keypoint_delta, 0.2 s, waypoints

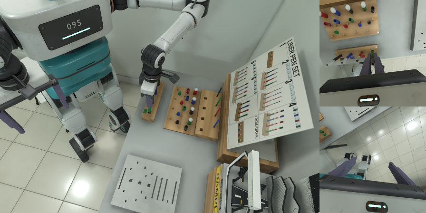R -318 556 319, 0 100 0, -75 0 -66, 128. L 11 704 489, 0 100 0, -23 0 -97, 12. Base. Camera 817, 6 83 56, 100 -7 0

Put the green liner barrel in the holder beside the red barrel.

R500500500 L500508500503501511497501489 B500500500
